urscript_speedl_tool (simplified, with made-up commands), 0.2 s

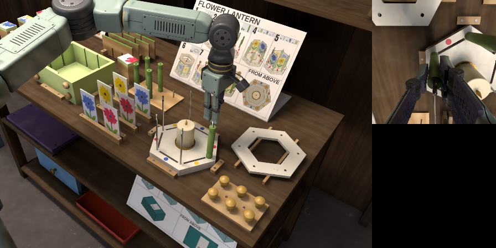R 106 590 755, 0 100 -1, -62 0 -78, 18. Camera 701, 3 64 77, 100 -4 0

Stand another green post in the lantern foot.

speedl(in_tool([0.000, 0.000, 0.000, 0.00, 0.00, 0.00]), a=5)
rq_move(178)
